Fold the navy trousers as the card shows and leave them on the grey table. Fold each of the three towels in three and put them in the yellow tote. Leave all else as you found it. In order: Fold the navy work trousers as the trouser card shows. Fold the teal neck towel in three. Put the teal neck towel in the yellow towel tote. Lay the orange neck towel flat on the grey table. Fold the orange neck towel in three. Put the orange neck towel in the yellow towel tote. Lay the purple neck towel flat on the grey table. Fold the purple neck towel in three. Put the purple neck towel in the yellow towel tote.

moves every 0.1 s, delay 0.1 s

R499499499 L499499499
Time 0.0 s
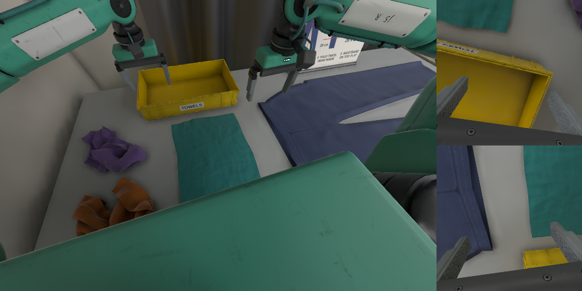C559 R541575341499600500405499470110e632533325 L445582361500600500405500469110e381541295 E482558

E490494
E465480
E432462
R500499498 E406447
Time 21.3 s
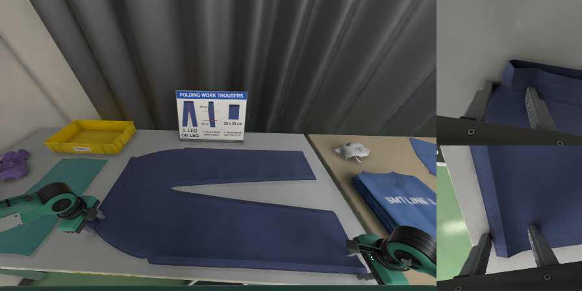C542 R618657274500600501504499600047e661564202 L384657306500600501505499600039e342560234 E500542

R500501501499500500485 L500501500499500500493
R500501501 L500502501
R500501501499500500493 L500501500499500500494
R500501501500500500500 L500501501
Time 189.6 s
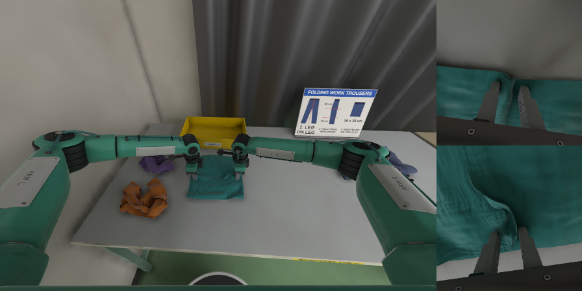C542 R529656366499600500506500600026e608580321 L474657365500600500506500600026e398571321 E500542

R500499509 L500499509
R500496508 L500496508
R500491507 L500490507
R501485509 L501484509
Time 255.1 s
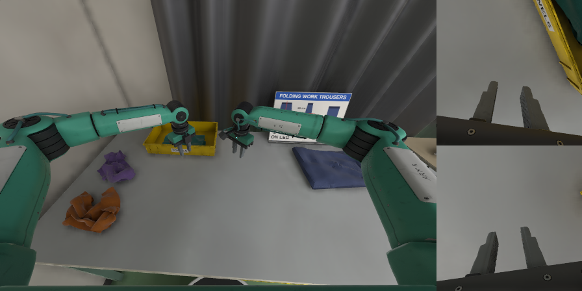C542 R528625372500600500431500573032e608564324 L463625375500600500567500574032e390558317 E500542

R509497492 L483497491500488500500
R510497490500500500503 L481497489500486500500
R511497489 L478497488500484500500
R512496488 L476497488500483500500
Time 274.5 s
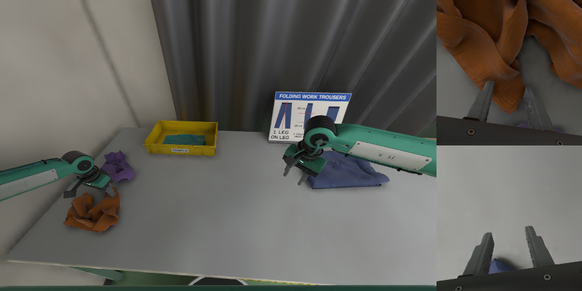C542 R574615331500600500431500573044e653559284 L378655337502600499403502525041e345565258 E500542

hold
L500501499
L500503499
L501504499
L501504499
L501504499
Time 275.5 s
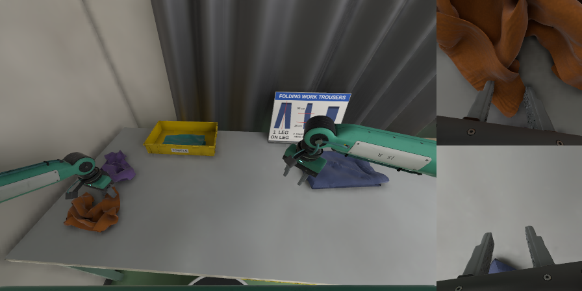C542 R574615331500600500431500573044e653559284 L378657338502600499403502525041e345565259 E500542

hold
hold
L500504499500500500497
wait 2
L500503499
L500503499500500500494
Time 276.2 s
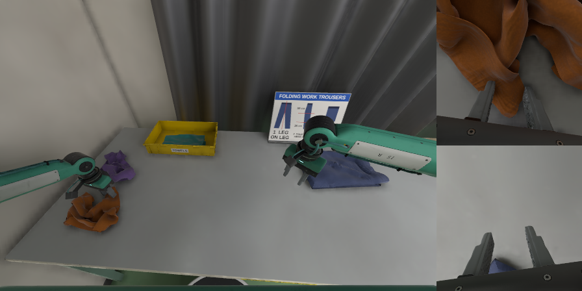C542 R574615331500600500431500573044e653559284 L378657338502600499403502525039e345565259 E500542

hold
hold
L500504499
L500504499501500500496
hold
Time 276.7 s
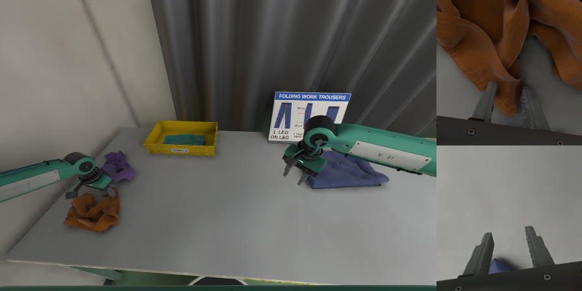C542 R574615331500600500431500573044e653559284 L378657338502600500403502525030e345565259 E500542

L499504499500500500500
hold
L499503499500500500495
hold
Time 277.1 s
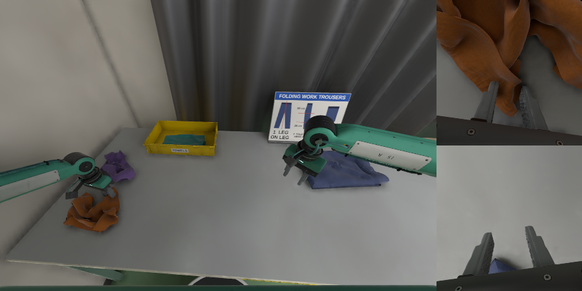C542 R574615331500600500431500573044e653559284 L378657338503600499403503525026e345565259 E500542

L498504499
hold
L498504499500500501495
hold
hold
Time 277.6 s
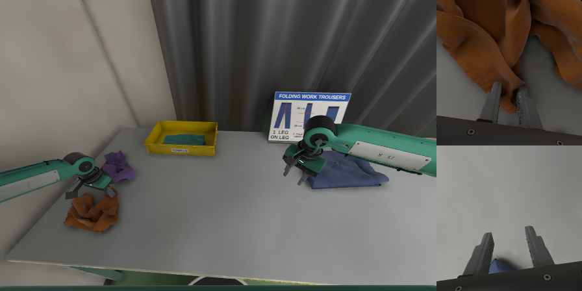C542 R574615331500600500431500573044e653559284 L378657338503600499403503525022e345565259 E500542

hold
L498504499501500501495
hold
hold
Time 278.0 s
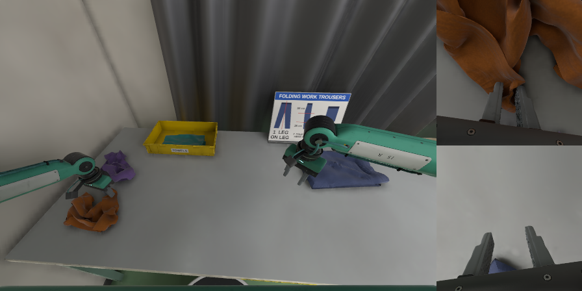C542 R574615331500600500431500573044e653559284 L378657338503600500403503525018e345565259 E500542

hold
L498504499500500500495
hold
hold
hold
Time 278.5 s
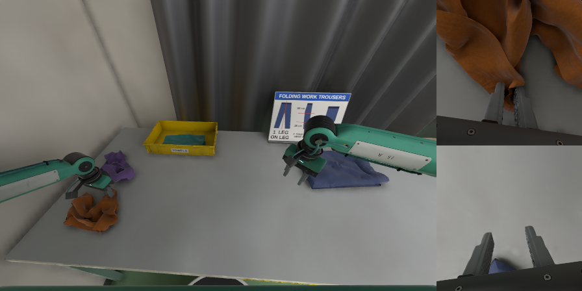C542 R574615331500600500431500573044e653559284 L378657338503600499403503525014e345565259 E500542

L498504499500500501495
hold
hold
hold
L498504498500500501497
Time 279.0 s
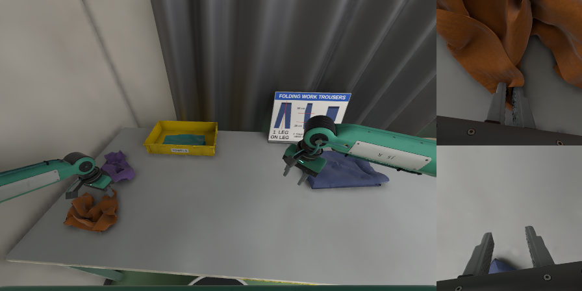C542 R574615331500600500431500573044e653559284 L378657338503600499403503525005e345565259 E500542

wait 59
L498503498
hold
hold
L499502499
hold
L499502499500500500495
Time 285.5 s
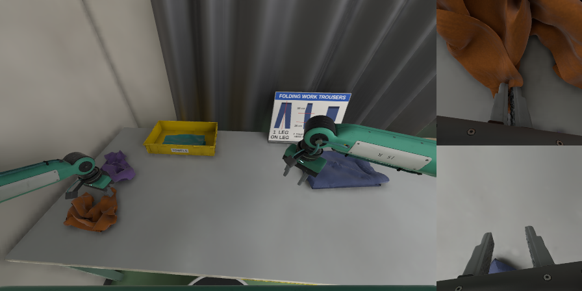C542 R574615331500600500431500573044e653559284 L378657338503600499403503525005e345565259 E500542

hold
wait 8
L499499498
L500496498
L501491498
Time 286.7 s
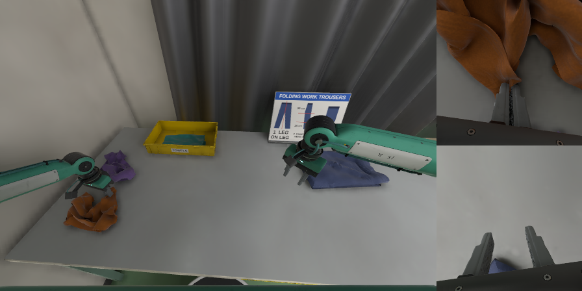C542 R574615331500600500431500573044e653559284 L378656337503600499403503525002e345565258 E500542

L501486498
L502481497
L502478497
L503474497
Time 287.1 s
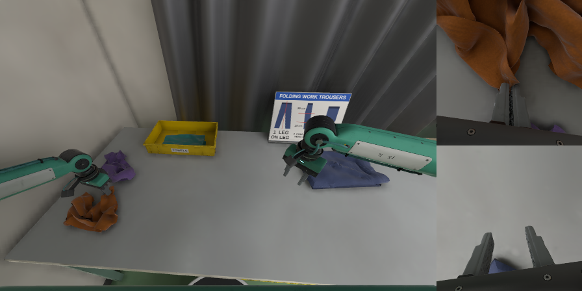C542 R574615331500600500431500573044e653559283 L379650337503600499403503525002e344564255 E500542

L505470498
L507465498501500499500
L509462497501500497500
L512460497501500495500
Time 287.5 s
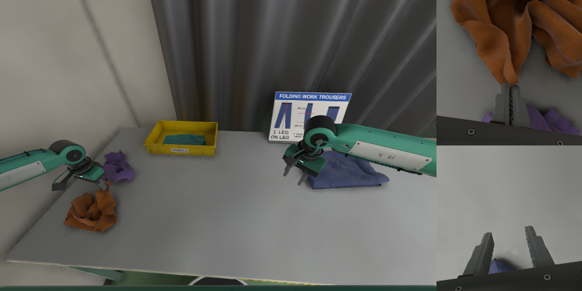C542 R574615331500600500431500573044e653559283 L381637336504600500403504525002e344561251 E500542

L514457498502500494500
L516457497502500493500
L518457497502500493500
L520458497502500494500
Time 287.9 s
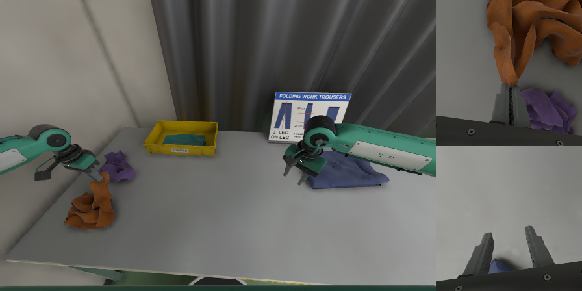C542 R574615331500600500431500573044e653559284 L388616335514599504404513525002e343559248 E500542

L522458498502500494500
L523458498502501493500
L523459498501500493500
L525460498501500493500e502492508
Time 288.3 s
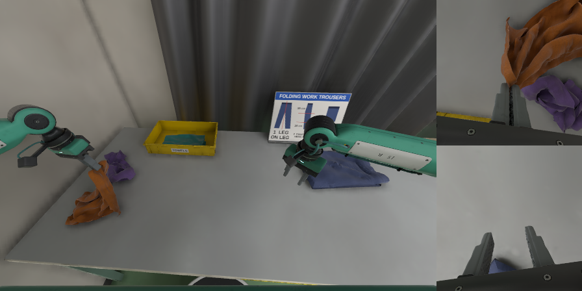C542 R574615331500600500431500573044e653559284 L396601335522597506406520526002e343558249 E500542

L526463498502500494500
L526465499502500494500
L526466499502500493500
L526467500502500493500
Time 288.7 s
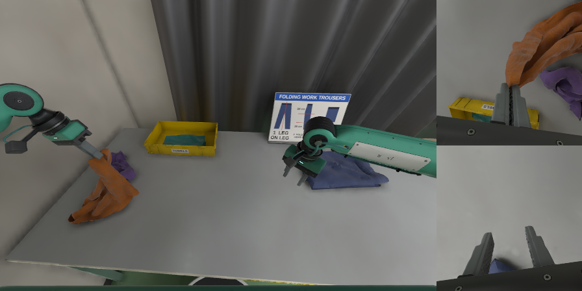C542 R574616331500600500431500573044e653559284 L407586335531595509408528526002e344556253 E500542

L527468500503500494500
L528468500503500494500e504491513
L530468500503500493500
L531469501503500493500
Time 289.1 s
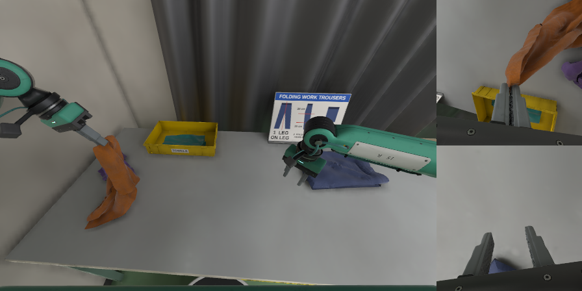C542 R574614331500600500431500573044e653559284 L420569335541590513411536528002e345551258 E500542

L533470501503500493500
L534471501503500493500
L535472502502500494500
L536472502502500494500
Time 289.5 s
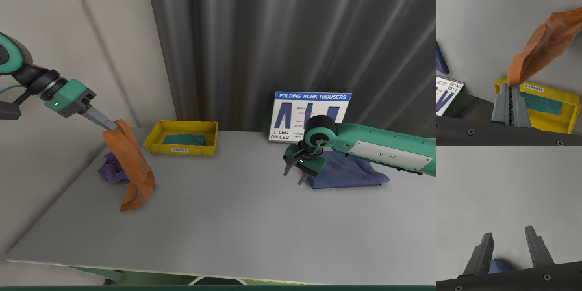C542 R574614331500600500431500573044e653559284 L433558336548586516414542529002e348547267 E500542

L537472502503500493500e511487522
L538473502503500493500e511486521
L539474502503500493500e513487523
L540475503503500493500e515487524
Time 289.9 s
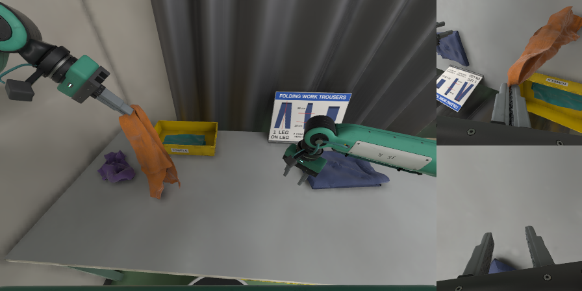C542 R574615331500600500431500573044e653559284 L449547338555581519418549530002e353542276 E500542

L541476504503500493500
L541477504503500494500
L539479503503500494500
L535482503503500494500
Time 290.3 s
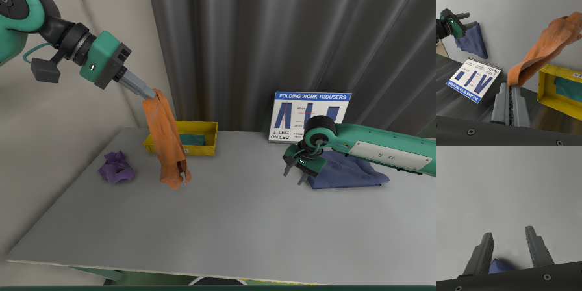C542 R574615331500600500431500573044e653559283 L467537340562575522423554533002e361536287 E500542

L532484502502500495500e515489517
L527487502502500496500
L523490502502500496500
L518492501
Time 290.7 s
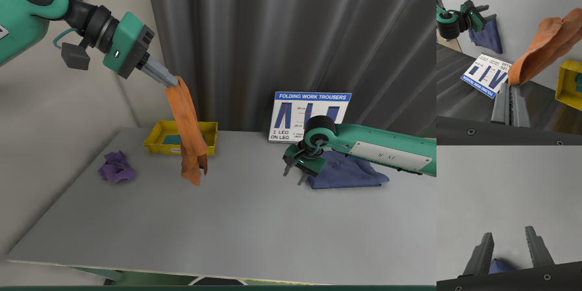C542 R574615331500600500431500573044e653559283 L480531341567570525426558534002e367532293 E500542

L514493500501500498500
L511494500501500498500
L508496500
L504498499500500499500
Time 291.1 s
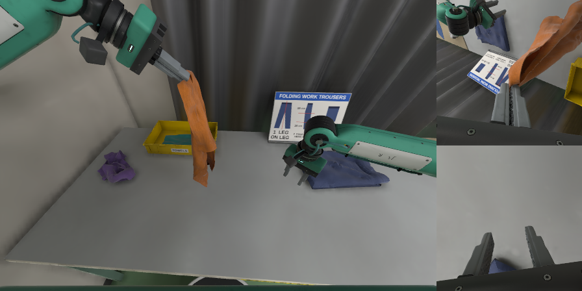C542 R574615331500600500431500573044e653559283 L486529342569568526428560535002e370530296 E500542

hold
hold
hold
hold
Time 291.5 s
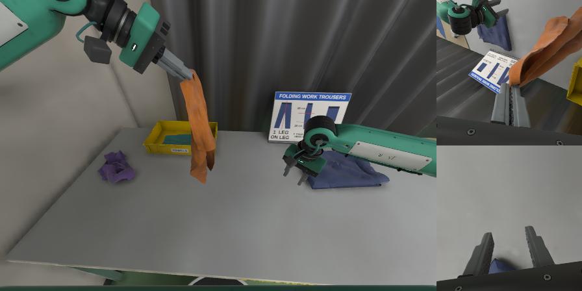C542 R574615331500600500431500573044e653559283 L487529342569567526428561535002e370530297 E500542

hold
L499500498
hold
L499499498
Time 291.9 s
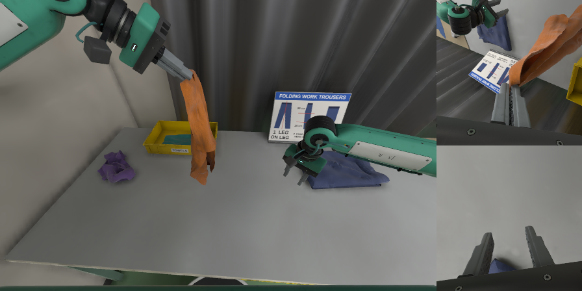C542 R574615331500600500431500573044e653559283 L486529342569567526428561535002e370530296 E500542

hold
hold
hold
hold
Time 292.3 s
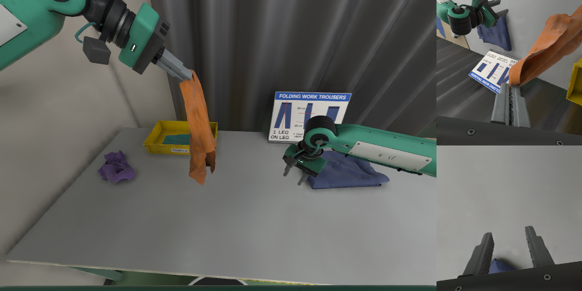C542 R574615331500600500431500573044e653559283 L486529342569567526428561535002e370530296 E500542

hold
hold
hold
hold
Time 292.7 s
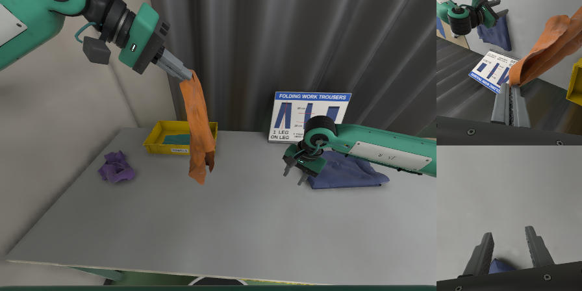C542 R574615331500600500431500573044e653559283 L486529342569567526428561535002e370530296 E500542

hold
hold
hold
hold
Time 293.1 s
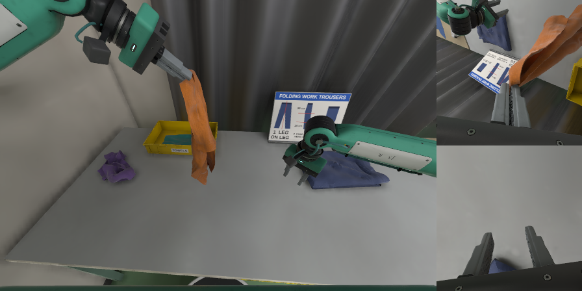C542 R574615331500600500431500573044e653559283 L486529342569567526428561535002e370530296 E500542

hold
hold
L499499499
hold
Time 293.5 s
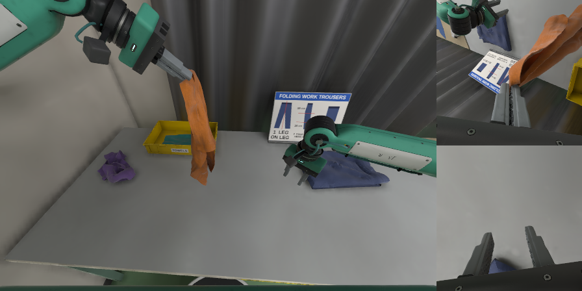C542 R574615331500600500431500573044e653559283 L486529342569567526428560535002e370530296 E500542

hold
hold
hold
hold
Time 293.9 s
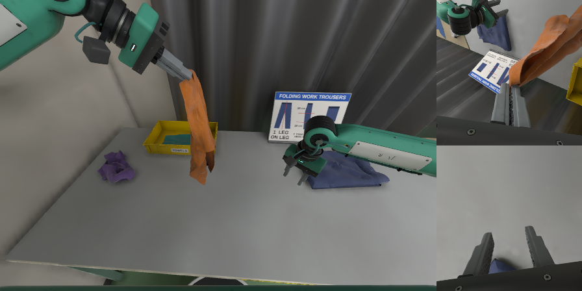C542 R574615331500600500431500573044e653559283 L486529342569567526428561535002e370530296 E500542

hold
hold
hold
hold
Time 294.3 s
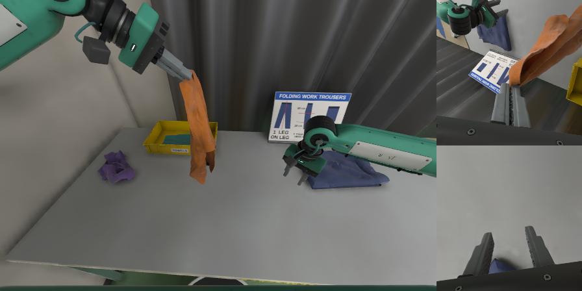C542 R574615331500600500431500573044e653559283 L486529342569567526428561535002e370530296 E500542

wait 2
R498498500501499500500 L500499499500499499500
R496497500502498500500 L500499501499497499500
R494496501503496500500 L500499502499496498500
R492495501505494500500 L500499503498495498500
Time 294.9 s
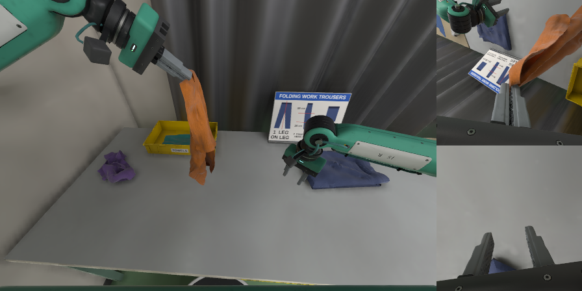C542 R573614331500600502430499571044e653559284 L486529343569567527428562532002e370530296 E500542

R489493502507492499500 L500499505497492497500
R486492503508491499500 L501498507497490496500
R483490504510489499500 L500498509496488496500e501494498
R481489505511488499500 L500499510495487495500e501494498
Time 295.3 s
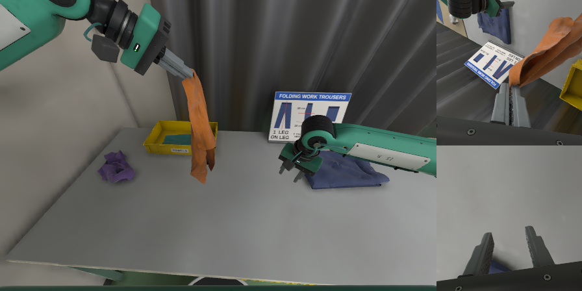C542 R568612333500599513422492561044e651558287 L487529346569565533428566520002e370529295 E500542

R480488505512487499500 L501498510495486495500e502494499
R480488505512486499503 L501499510495486495500e503494500
R480488505512486499500 L500498510495486495500
R479487506512487499500 L500498510495486495500
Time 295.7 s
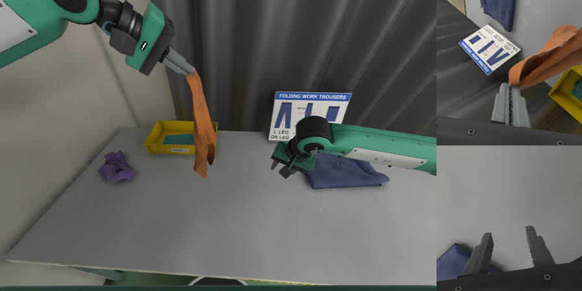C542 R559607335498595530411485543047e648556291 L487528351566563541430572500002e371526295 E500542

R478487505512487500500 L500499510495485495500
R479488505512486500500 L500499511495485495500
R479488504512486499500 L501498510495486495500
R479487504512487499500e493495509 L500499510495486495500
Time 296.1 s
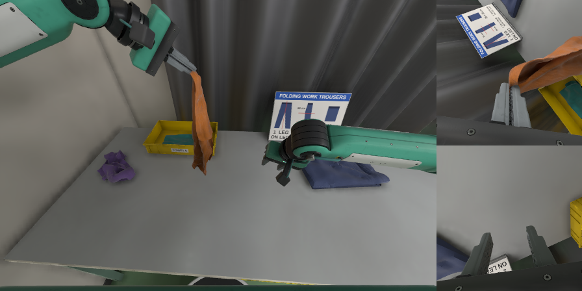C542 R550602338491589545404480520047e645555295 L487528356560562550438576480002e373523295 E500542

R479487504512487499500 L500499510495486495500
R478487504512486499500 L500499510495486495500
R479487504512486499500 L500499510494486495500e508490502
R479487504512486499500 L500499510495486495500
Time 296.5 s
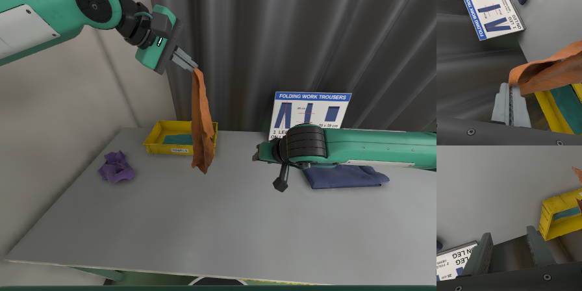C542 R541596340482580558402481497047e642554299 L487528361554562557450578462002e376519296 E500542

R479487504512487499500 L500498509495485495500
R478486504512487499503 L500499509495485495500
R477487503512486499500 L499499510495486495500
R478487503512486499500 L499499510495486495500
